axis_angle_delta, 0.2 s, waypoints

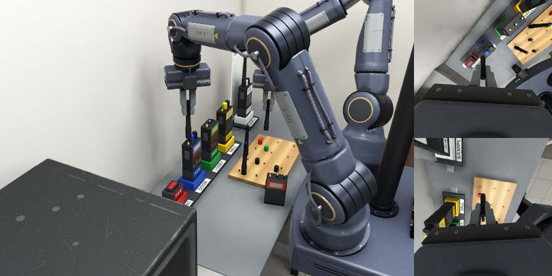R 369 -254 156, 0 0 -100, -97 -23 0, 10. L 489 77 268, 0 0 -100, -77 -64 0, 10. Base. Camera 17 915 763, 38 -77 -52, -89 -45 1

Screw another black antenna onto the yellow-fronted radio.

right position: 2.2 1.8 4.3; rotation: 0.00 0.01 1.00 7.0; gripper: 0.0
left position: 0.0 0.0 0.0; gripper: 0.0
base: 0.0 0.0 0.0
